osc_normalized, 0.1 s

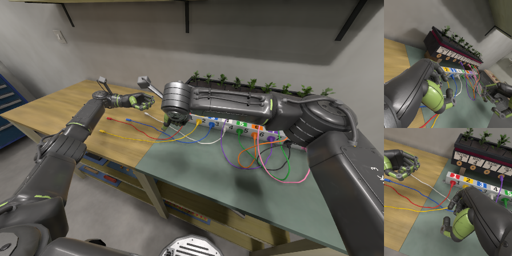R 451 183 174, -2 44 -90, 98 -18 -11, 9, tips 17 30 106, 18 64 108, 6 43 74, -10 40 66, -22 39 60. L 563 306 175, -36 -91 -21, -93 37 -1, 9, tips 18 -30 106, 18 -64 108, 6 -43 74, -10 -40 66, -21 -39 59. Base. Camera 105 20 504, 72 14 -68, 20 -98 0

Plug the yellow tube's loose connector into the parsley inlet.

[-0.007, 0.008, -0.001, 0.000, 0.000, 0.000, 0.81, 0.000, 0.000, 0.000, 0.000, 0.000, 0.000, 0.000, 0.000, 0.000, 0.000, 0.000, 0.000, 0.000, 0.000, 0.000, -0.001, 0.002, 0.000, 0.000, 0.000, 0.000, 0.80, 0.000, 0.000, 0.000, 0.000, 0.000, 0.000, 0.000, 0.000, 0.000, 0.000, 0.000, 0.000, 0.000, 0.000, 0.000, 0.000, 0.000, 0.000]
